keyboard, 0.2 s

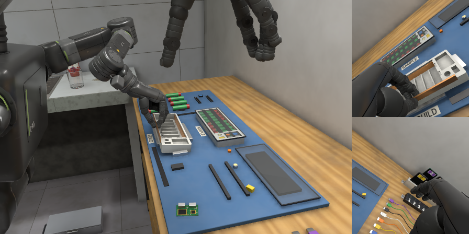R 44 69 342, 0 100 0, 98 0 21, 96, tips 15 -12 123, 21 106 124, 4 106 125, -13 107 122, -28 104 102. L -78 347 730, 7 100 0, -96 6 -25, 0, tips 14 -41 124, 24 -53 126, 6 -54 125, -10 -43 56, -22 -42 51. Base. Camera 407, -2 41 91, 100 5 0

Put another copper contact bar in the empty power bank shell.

L> d4 f1 w1
